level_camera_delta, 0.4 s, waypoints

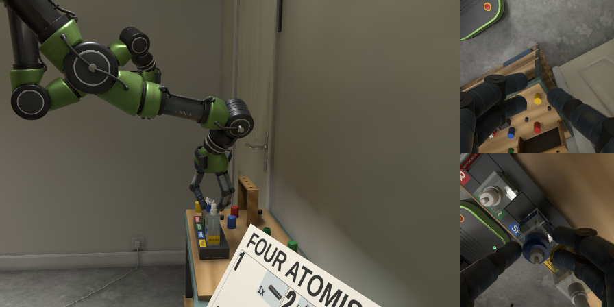R -39 310 1056, 3 100 1, 88 -2 -47, 28, tips 0 -23 145, 12 22 146, -12 22 146. L -261 110 1406, 0 100 0, 44 0 90, 17, tips 0 18 145, 12 -17 147, -12 -16 146. Base. Camera 1251, 0 16 99, 100 -3 0

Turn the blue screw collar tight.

R499500499497387501501t500501500i500500500m500500500 L500500500500500500501t500499500i500500500m500500500 B500500500
